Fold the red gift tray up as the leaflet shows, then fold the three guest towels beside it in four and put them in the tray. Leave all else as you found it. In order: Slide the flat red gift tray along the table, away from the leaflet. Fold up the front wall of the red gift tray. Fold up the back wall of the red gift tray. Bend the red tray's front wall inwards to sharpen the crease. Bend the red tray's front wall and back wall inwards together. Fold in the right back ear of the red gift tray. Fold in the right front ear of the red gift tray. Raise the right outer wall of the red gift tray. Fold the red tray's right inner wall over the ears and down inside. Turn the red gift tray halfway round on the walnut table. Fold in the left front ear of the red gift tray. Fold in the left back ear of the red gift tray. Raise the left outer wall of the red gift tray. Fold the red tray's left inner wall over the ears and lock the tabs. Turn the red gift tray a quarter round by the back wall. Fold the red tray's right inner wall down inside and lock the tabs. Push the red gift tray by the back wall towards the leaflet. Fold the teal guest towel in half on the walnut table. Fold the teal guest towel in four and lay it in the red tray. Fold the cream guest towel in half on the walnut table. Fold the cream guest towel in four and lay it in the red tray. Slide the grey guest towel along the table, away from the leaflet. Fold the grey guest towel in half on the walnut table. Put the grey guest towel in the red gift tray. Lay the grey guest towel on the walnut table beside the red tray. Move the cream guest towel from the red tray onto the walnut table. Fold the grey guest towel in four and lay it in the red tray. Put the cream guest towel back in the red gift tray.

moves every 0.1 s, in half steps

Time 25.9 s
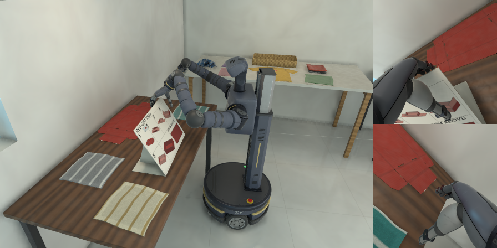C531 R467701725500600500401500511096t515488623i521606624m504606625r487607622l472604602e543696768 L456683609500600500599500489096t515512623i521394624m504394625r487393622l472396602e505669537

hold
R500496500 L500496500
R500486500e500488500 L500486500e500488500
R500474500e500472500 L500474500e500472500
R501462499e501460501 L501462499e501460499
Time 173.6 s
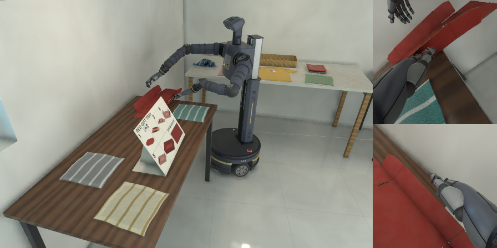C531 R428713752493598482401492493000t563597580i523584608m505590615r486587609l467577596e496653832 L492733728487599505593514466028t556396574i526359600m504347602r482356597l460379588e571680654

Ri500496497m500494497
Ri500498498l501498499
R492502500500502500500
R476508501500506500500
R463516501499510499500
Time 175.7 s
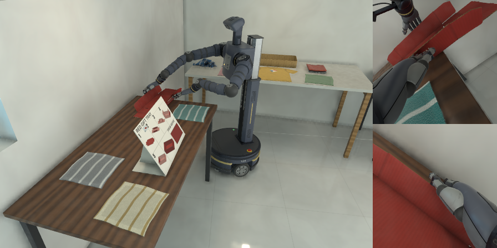C531 R419731750490598482401493516000t564596580i523581605m505584612r487579606l469569592e499665815 L491733728487599505593514466028t556396574i526359600m504347603r482356597l460379588e569680654

R514490495499500501500l500499499 L488496505
R516490494 L486496505m500499499
R519492494499500501500 L486496505
R520494492499500501500 L484494506m500498498
R520494492499502501500 L483494508500500497500
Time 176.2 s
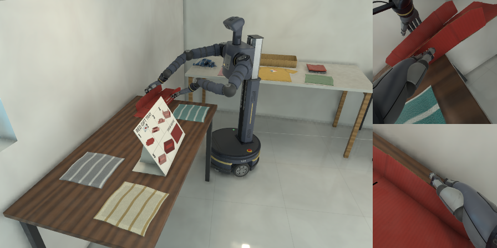C531 R423728748489598481402492516000t564596580i523581605m505584612r487579606l468569591e498663818 L487732730487599505593513466028t556396574i526359600m504348604r482356597l460379588e566680656

R520496492499502501500i500499500 L483496508499502496500
R522498491497500503500 L484498506m501500499
R523500492 L484498506497500497500m501500499
R524502491500500503500 L487500507m501499497
R522502491500500503500l499499500 L488502505499500496500m501496494
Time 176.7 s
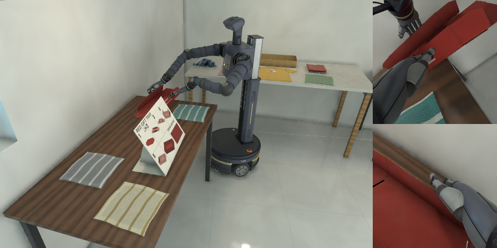C531 R429728746487597479402490516000t564596580i523581605m505584612r487579606l468569591e497662821 L483731731490599503593510466027t556396574i526359600m504350605r482356597l460379588e562679659

R514502492499500501500 Lm501496495
Ri501498499l500499500e500494500 L496498501
Lm500497496
Lm500497497
Lm500496496
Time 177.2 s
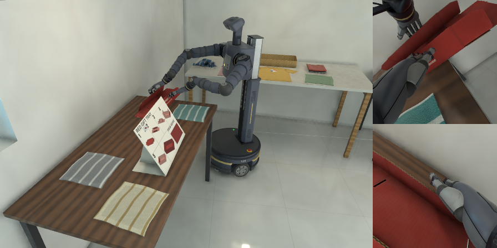C531 R430728745486597479402490516000t564596580i524581605m505584612r487579606l468569591e497662821 L482731731491600503593509466028t556396574i526359600m505347601r482356597l460379588e561679659

R503500500 Lm500497498
R511502498l500498500 L501502499m500498498
R520506492499502501500i499498499 L503504497499500499500m500498498e497492500
R523508490 L501504499
R523510490500502503500l501499500 L497502500500502497500m500499499
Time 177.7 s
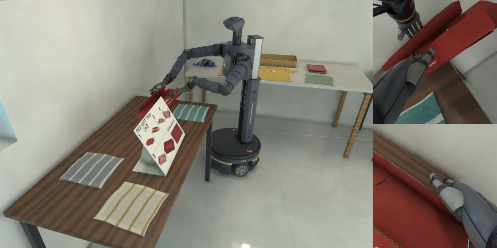C531 R433729744485596478402489517000t564596580i523580604m505584612r487579606l468568591e497662821 L483732731492600503593509466029t556396574i526359600m505345600r482356597l460379588e560678659

R520512492500500503500 L496502501
R517512492499500501500 L496502501497500497500
R516512494 L497504503m499500500
R516514494499500501500i500499500l500499499 L497504503
R513514493 L496504501m500500501
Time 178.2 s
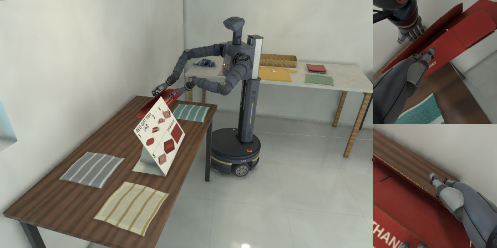C531 R437731743483596478402487517000t564596580i523580604m505584612r487579606l469569591e497663821 L482732732493600502593508465029t556396574i526359600m504345600r482356597l460379588e559678660

R512514495497502500500i500499501 L497502500500500497500
R512512495r500499500
R509512495i500500501r500498500 Lm500501501
Ri500501500m500499499r500497500 Lm500502502
Rr500496500l500499500
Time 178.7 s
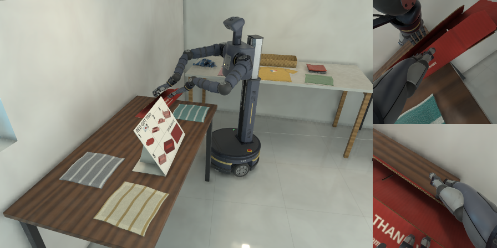C531 R439732742482596477403486518000t564596580i523580605m505585611r487581606l469569590e498664821 L481732732493600503593507465029t556396574i526359600m504346602r482356597l460379588e559678660

R506510497499500499500 Lm501500500
Rl500499501 Lm501500499
Rr501495500
hold
R506514495r500494499 Lm500501501l500501500
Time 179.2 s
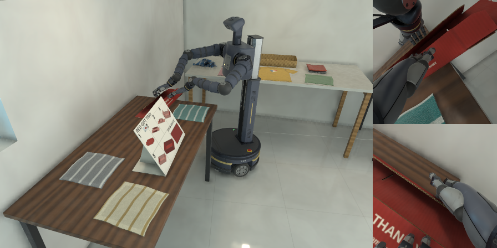C531 R439732742482596477403486518000t564596580i523580605m505584611r487580606l469568591e497664821 L482732732493600503594507465029t556396574i526359600m504346600r482356597l460379588e559678660

R509518495r500494499 L500504500m501500500
R512522495
R513524493l499499500 L501506499m501500501l499496495
R512524495m500500501r500494500 Lm501500501
Rr500493500 Lm501501502
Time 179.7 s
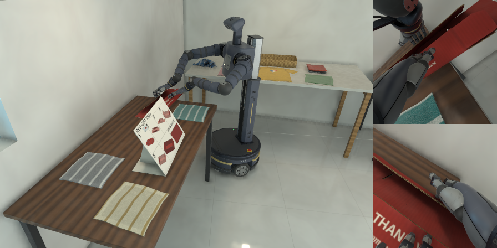C531 R440733742481596478403485518000t564596580i523580605m505584610r487580605l468568591e498664821 L482733731493600503594508465029t556396574i526359600m504345600r482356597l461380589e559679660

Lm501502502
R509522495l499500501 Lm501501502
Rr500493501
Rr500492501 Lm501502502
Lm501503503
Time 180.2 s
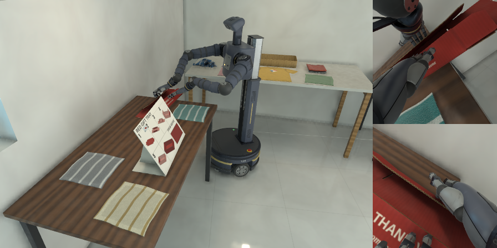C531 R440733742481596478403485518000t564596580i523580605m505585611r487580605l468568592e498664821 L482733731493600503594508465029t556396574i526359600m504346601r482356597l460379588e559679660

Rm500499500 Lm501502502
Rl500500499
Rm500499500r500491501 Lm501502502
Lm501503503
hold
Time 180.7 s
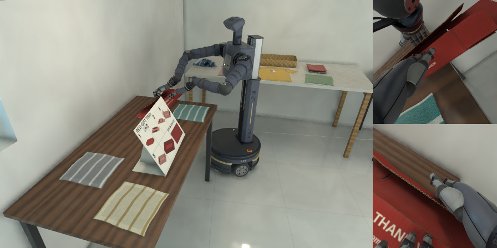C531 R440733742481596478403485518000t564596580i523580605m505584611r487579605l468568591e498665821 L482732732493600503594508465029t556396574i526359600m504346601r482356597l460379588e559679660

Rm500499500
hold
hold
Rr500491501
Lm501503504
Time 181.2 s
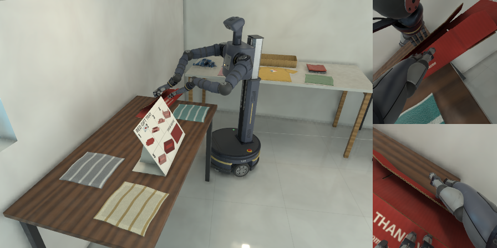C531 R440733742481596478403485518000t564596580i523580605m505584611r487579605l468568591e498665821 L482732732493600503594508465029t556396574i526359600m504346601r482356597l460379588e559679660

hold
hold
hold
Rm500501500
Lm501503503
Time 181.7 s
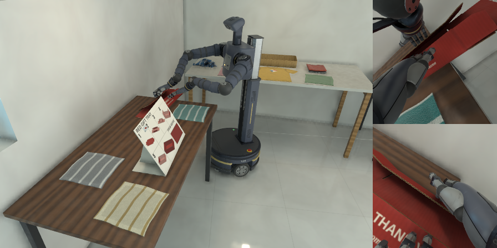C531 R440733742481596478403485518000t564596580i523580605m505584611r487579606l468568591e498665821 L482732732493600503594508465029t556396574i526359600m504346602r482356597l460379588e559679660

R507506496497502494500e500496497 L499498496500502497500
R506490495499504493500e500486497 L500492492499504496500
R499484499e499486499 L505492490499504499500
R490484501499502496500r501494499 L512494492
R481488506502500496500r501496499 L520494492501500501500m500499499
